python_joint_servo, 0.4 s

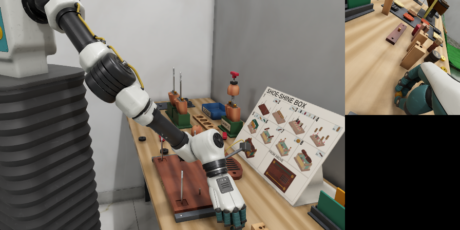R joints -31 53 56 28 -53 132, 35 -759 18, 10 -9 -99, -69 -72 0, 7, tips 15 35 124, 24 58 126, 6 56 125, -10 40 65, -22 39 59. Torso joints 453. Base. Camera -566 -940 536, 80 50 -33, 53 -85 -1
arm.servo_j([-0.537, 0.926, 0.984, 0.490, -0.920, 2.298])
arm.gripper.move(0.007)
arm.move_thumb(0.015, 0.035, 0.124)
arm.move_index(0.024, 0.058, 0.126)
arm.move_middle(0.006, 0.056, 0.125)
arm.move_ring(-0.010, 0.040, 0.065)
arm.move_little(-0.022, 0.039, 0.059)
torso.move(0.453)
base.move(0.000, 0.000, 0.000)

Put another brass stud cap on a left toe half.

arm.servo_j([-0.693, 1.026, 1.123, 0.581, -0.933, 2.398])
arm.gripper.move(0.000)
arm.move_thumb(0.016, 0.043, 0.122)
arm.move_index(0.023, 0.054, 0.124)
arm.move_middle(0.006, 0.052, 0.123)
arm.move_ring(-0.010, 0.040, 0.061)
arm.move_little(-0.020, 0.040, 0.055)
